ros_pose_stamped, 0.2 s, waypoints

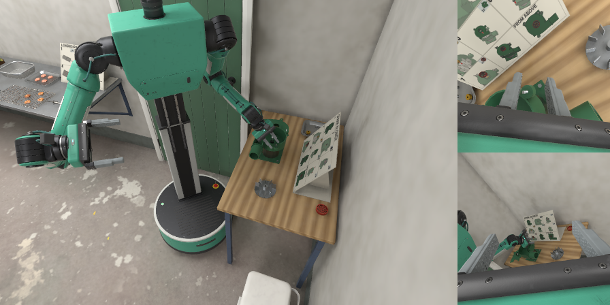R 480 -227 646, 9 99 -11, 91 -13 -40, 110. L 270 442 198, 38 48 -79, 8 -87 -49, 35. Base. Camera 1106 -127 1151, -65 25 -72, 37 93 -2
right_pose: {position: {x: 0.4800, y: -0.2272, z: 0.6465}, orientation: {x: -0.643, y: -0.379, z: -0.389, w: 0.540}}
right_gripper: {position: 0.1100}
left_pose: {position: {x: 0.2696, y: 0.4424, z: 0.1979}, orientation: {x: -0.945, y: 0.013, z: -0.200, w: 0.259}}
left_gripper: {position: 0.0348}
base: {forward: 0.0000, left: 0.0000, turn_left: 0.000}

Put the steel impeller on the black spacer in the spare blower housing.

right_pose: {position: {x: 0.4805, y: -0.2272, z: 0.6463}, orientation: {x: -0.643, y: -0.379, z: -0.389, w: 0.540}}
left_pose: {position: {x: 0.3136, y: 0.4128, z: 0.1739}, orientation: {x: -0.867, y: 0.336, z: -0.099, w: 0.355}}
base: {forward: 0.0001, left: 0.0000, turn_left: -0.001}
